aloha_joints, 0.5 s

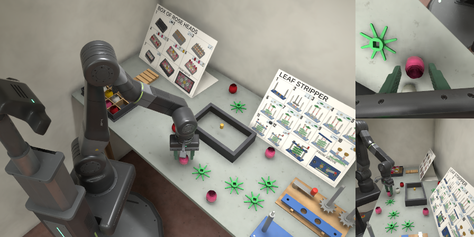R joints 58 23 108 0 49 -73, 194 -340 44, 0 0 -100, -26 97 0, 52. Torso joints 346. Base. Camera -513 -497 1151, 62 16 -77, 25 -97 0
[1.017, 0.398, 1.888, 0.002, 0.858, -1.280, 0.48, 0.346, 0.000, 0.000, 0.000]

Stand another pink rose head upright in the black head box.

[1.016, 0.379, 1.878, 0.002, 0.887, -1.279, 0.32, 0.346, 0.000, 0.000, 0.000]
